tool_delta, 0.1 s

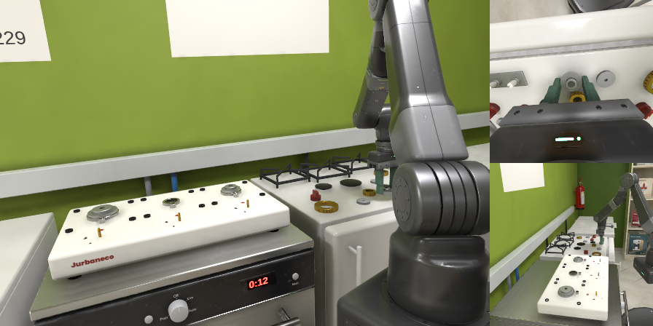R 419 329 946, 0 100 0, -93 0 -35, 41. Base. Camera 1215, -1 23 97, 100 7 0

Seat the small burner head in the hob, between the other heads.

R489557481500500500490
